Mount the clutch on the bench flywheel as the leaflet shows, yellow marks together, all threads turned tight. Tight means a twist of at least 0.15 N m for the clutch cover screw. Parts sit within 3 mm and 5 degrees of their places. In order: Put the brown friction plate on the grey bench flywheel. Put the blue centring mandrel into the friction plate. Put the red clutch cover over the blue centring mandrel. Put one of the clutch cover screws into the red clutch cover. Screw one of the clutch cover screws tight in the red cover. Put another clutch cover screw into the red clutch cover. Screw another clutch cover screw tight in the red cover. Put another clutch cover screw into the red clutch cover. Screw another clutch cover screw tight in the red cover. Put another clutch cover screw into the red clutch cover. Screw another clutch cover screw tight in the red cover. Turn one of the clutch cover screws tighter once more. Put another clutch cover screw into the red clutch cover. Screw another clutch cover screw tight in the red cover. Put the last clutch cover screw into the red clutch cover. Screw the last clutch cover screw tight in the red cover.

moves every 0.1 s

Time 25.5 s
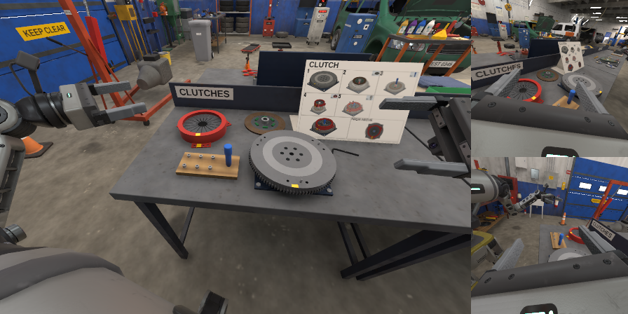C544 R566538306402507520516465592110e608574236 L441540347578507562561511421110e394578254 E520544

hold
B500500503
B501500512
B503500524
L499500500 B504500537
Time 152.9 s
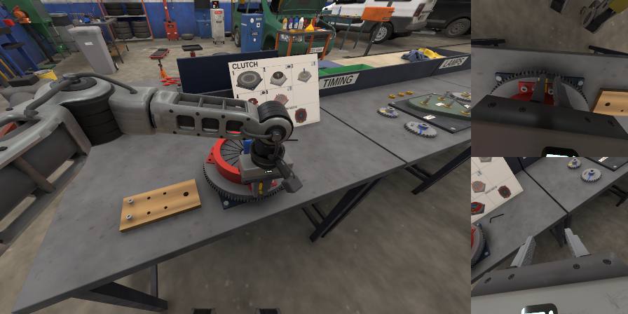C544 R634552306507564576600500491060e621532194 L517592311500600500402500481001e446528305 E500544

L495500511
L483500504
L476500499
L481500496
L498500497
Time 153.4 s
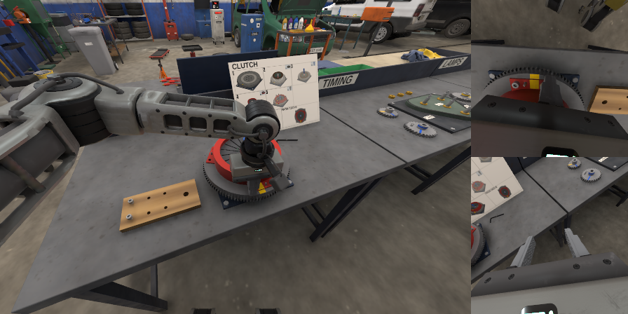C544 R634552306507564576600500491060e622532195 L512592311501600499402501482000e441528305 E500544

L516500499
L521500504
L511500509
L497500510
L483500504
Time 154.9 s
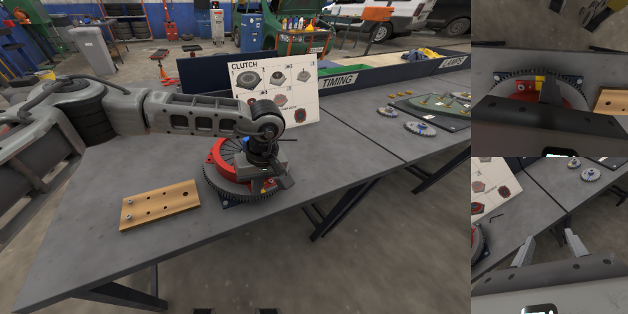C544 R634552307507564577600500491060e621532195 L513592312501600498402501482000e441529306 E500544

L497500497
L515500499
L521499504
L512500509
L497500510
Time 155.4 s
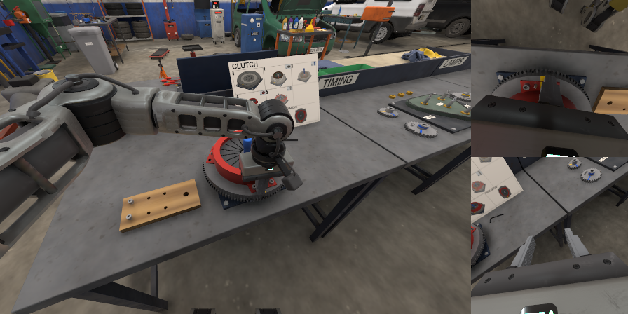C544 R634552306507564576600500491060e621532194 L518592312500600499402500481000e446528306 E500544

L482500504
L475500499
L480500496
L497500497
L515500499
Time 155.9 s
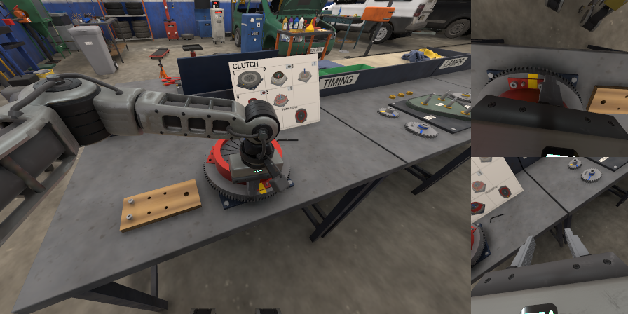C544 R634552306507564576600500491060e622532194 L513592311501600499402500481000e441528305 E500544

L521500504
L512500509
L497500510
L483500504
L475500499
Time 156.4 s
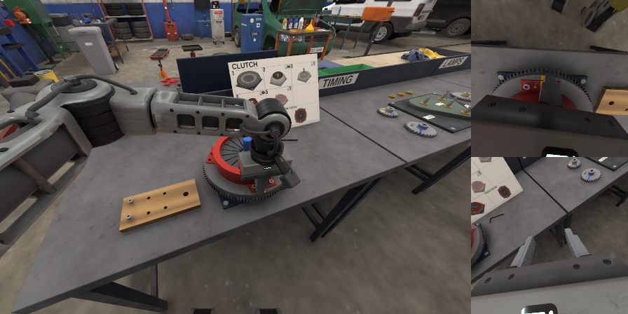C544 R634552307507564576600500491060e621532195 L516592312501600498402501482000e444529306 E500544

L480500496
L497500497
L515500499
L521500504
L512500509
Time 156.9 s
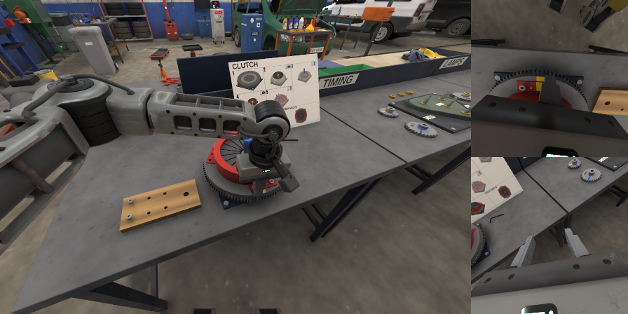C544 R634552306507564576600500491060e622532194 L516592311500600499402500481000e446529306 E500544

L497500510
L482500504
L475500499
L480500496
L497500497
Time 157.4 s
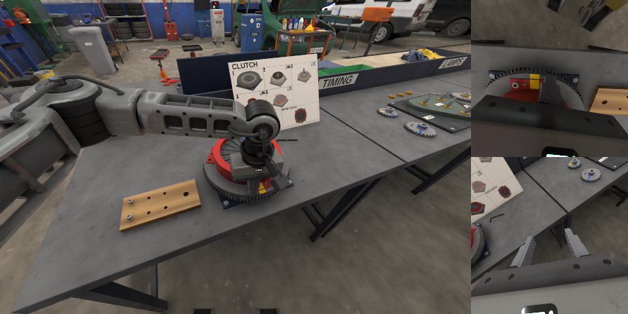C544 R634552307507564576600500491060e622532195 L512592311501600499402501482000e441529305 E500544

L515500499
L521500504
L511500509
L497500510
L483500504
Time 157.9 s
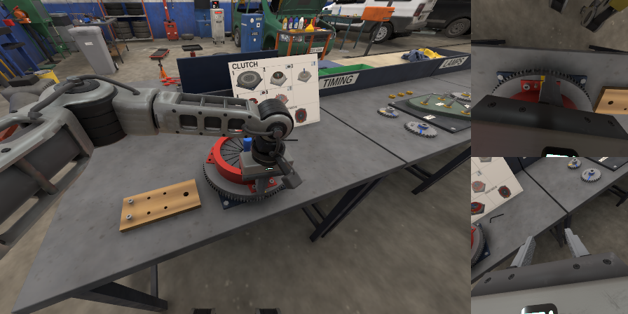C544 R634552306507564576600500491060e622532195 L518592313501600499402500482000e446529306 E500544

L476500499
L477500494
L483500494501496504500
R497499501 L504500497500490501500
R502501500 L514501500500488501526
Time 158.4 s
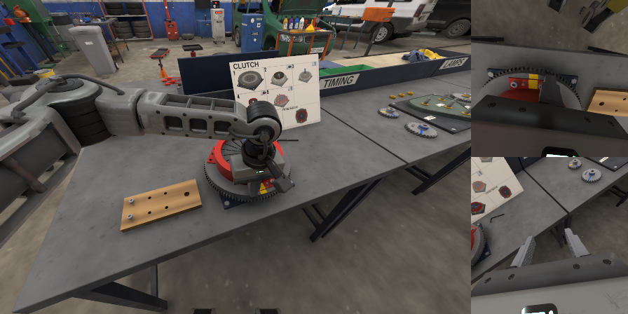C544 R634552306507564576600500491060e622532194 L514592310501600500403501476000e442529305 E500544

L510500501
L502500500500498500500
hold
L500500500
hold
hold
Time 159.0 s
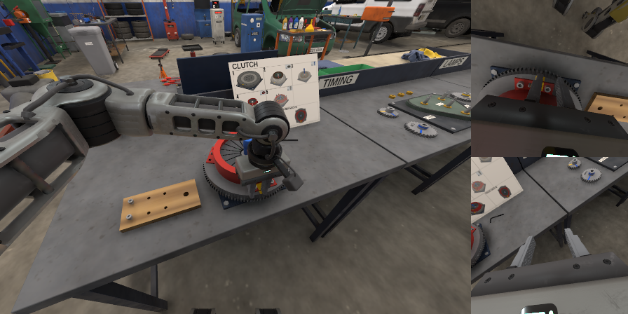C544 R634552306507564576600500491060e622532194 L516592311500600500405500469026e444529305 E500544

L497499506500501500494
L495499511
L496499510500501500500
L499500506
hold
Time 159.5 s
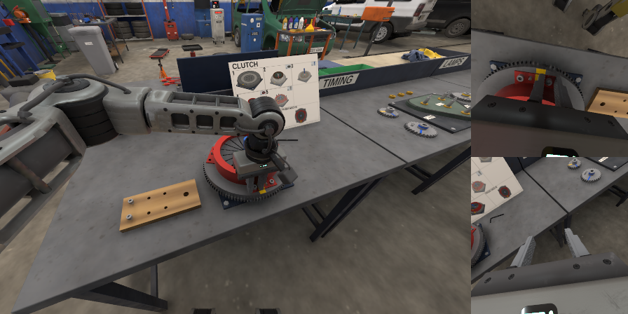C544 R634552306507564576600500491060e622532194 L514591314500600499404500471020e443529305 E500544

L500500500
L500500499500500500480
L500500500
hold
hold
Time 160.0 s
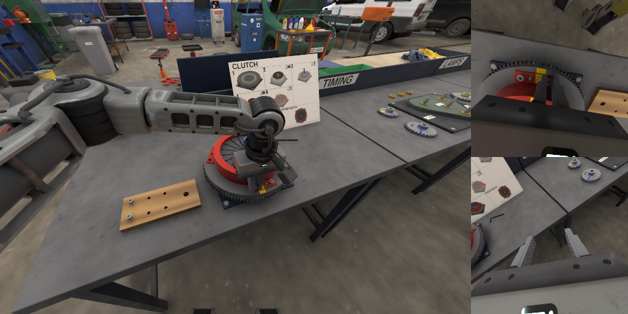C544 R634552306507564576600500491060e622532194 L514591315500600499404500471011e443529305 E500544

L500500500500502500500
L500500500500508500500
L499501500500515500500
L499501500500520500500
L499501500500521500500
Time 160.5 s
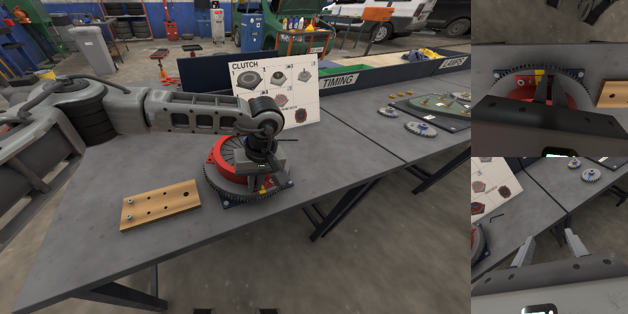C544 R634552306507564576600500491060e622532194 L514591315500600500400500492011e443529305 E500544

L499501500500521500500
L499501500500519500500
L500501500500512500500
L500501500500505500510
hold
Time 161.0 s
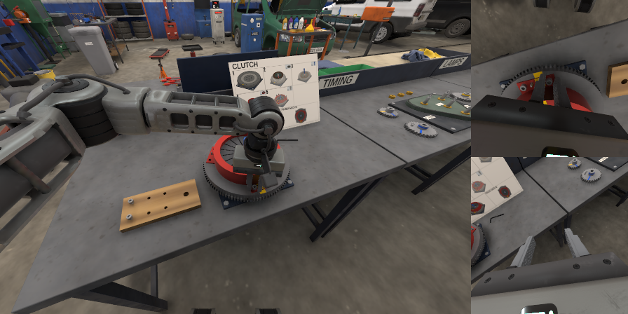C544 R634552306507564576600500491060e622532194 L514591314500600500401500514022e443529305 E500544

hold
hold
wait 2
L500491500
L501484500500497500500
L508487500500482500500
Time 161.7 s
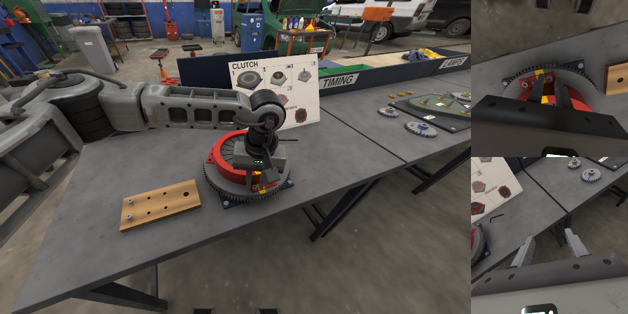C544 R634552306507564576600500491060e622532194 L514588314500600500400500509022e443527305 E500544

L516494500500465500500e516493500
L519497501500457500500
L519498503500455500500
L517500505500455500500
L516501507500455500500
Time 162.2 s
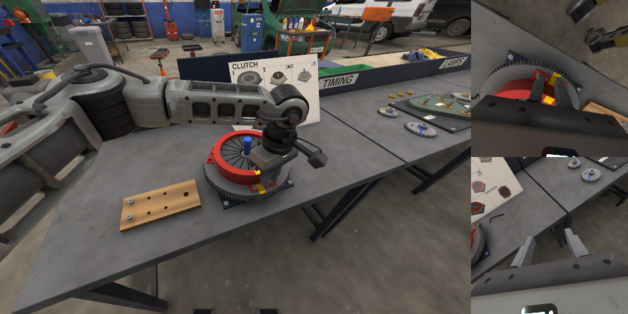C544 R634552306507564576600500491060e622532194 L524587316500600500423500436022e452525305 E500544

L515503510500455500500
L514504510500458500500
L509505507500474500500
L503505502
L499507501501499499500
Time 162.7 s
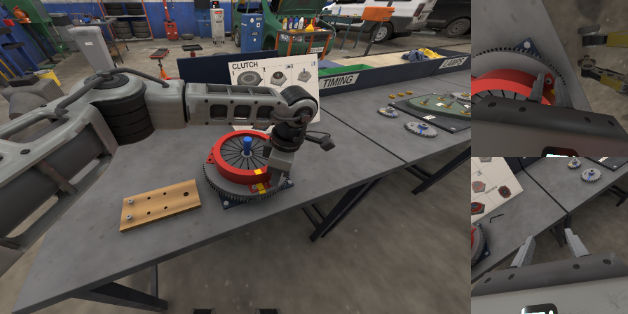C544 R634552306507564576600500491060e622532194 L529589319500600500462500407022e459527304 E500544

L498508501
L498507501500500500500
L498508500
R500501501
L498508500499500500478
